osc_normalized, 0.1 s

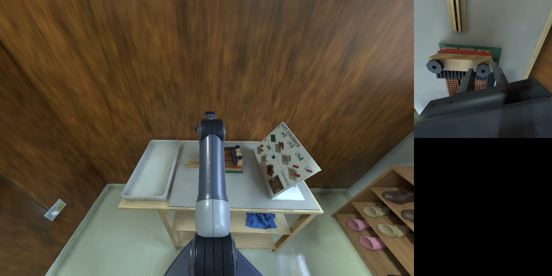R 493 -464 931, 1 -1 -100, 88 -47 1, 42. Base. Camera 0 89 1566, 54 -58 -61, -73 -68 0

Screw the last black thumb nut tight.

[0.003, 0.000, 0.002, -0.009, 0.008, 0.324, 0.24, 0.000, 0.000, 0.000]
